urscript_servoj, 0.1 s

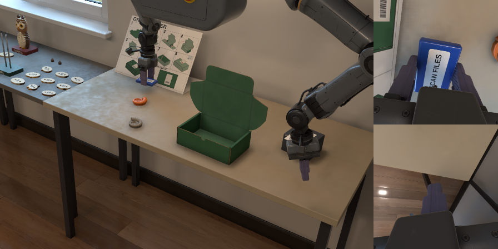R joints -19 70 -52 114 -24 -56 64, 110 -405 106, 0 -26 -97, 50 -84 22, 0. L joints 57 41 -119 43 -35 14 24, 449 500 57, 0 0 -100, -99 -12 0, 54. Torso joints 698. Base. Camera -1133 -727 973, 73 46 -50, 55 -83 5
servoj([-0.3332, 1.2218, -0.9076, 1.9866, -0.4204, -0.9792, 1.1182]) # right
rq_move(255) # right
servoj([0.9934, 0.7125, -2.0736, 0.7563, -0.6156, 0.2362, 0.4105]) # left
rq_move(109) # left
set_torso([0.698])
set_base([0.000, 0.000, 0.0000])

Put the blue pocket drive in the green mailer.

servoj([-0.3351, 1.2242, -0.9084, 1.9875, -0.4186, -0.9789, 1.1184]) # right
servoj([1.0220, 0.8646, -1.9554, 1.0589, -0.6967, 0.0393, 0.5134]) # left
rq_move(135) # left
set_base([0.000, 0.000, -0.0001])
